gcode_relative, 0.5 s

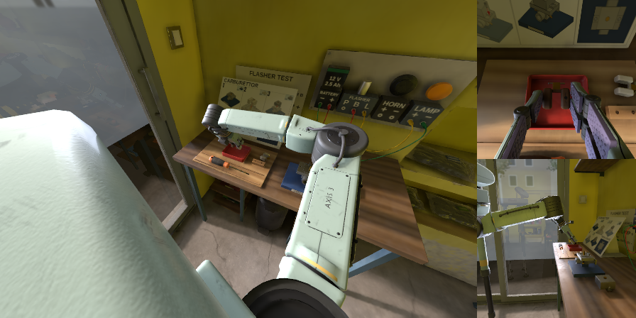R 642 479 884, 55 16 -82, 28 -96 0, 40. Base. Camera 216 56 1352, 52 50 -69, 69 -73 0

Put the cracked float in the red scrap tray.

G91 G1 X0.9 Y-1.0 Z-24.2 A0.0 B0.0 C0.0 S34.5
